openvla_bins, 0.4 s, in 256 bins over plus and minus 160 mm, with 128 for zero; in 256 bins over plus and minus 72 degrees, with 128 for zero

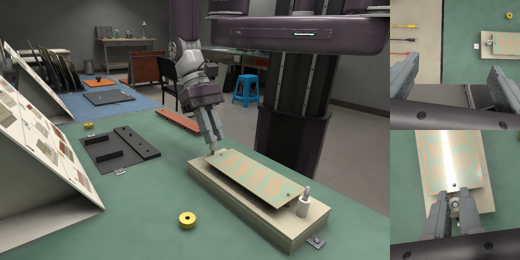R 44 16 555, 31 95 -8, -81 22 -55, 16. L 392 -123 232, -52 85 6, -47 -35 81, 94. Base. Camera 324, 2 -92 -39

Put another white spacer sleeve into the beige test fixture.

128 135 131 128 128 128 24 128 128 128 128 128 128 255 128 128 128
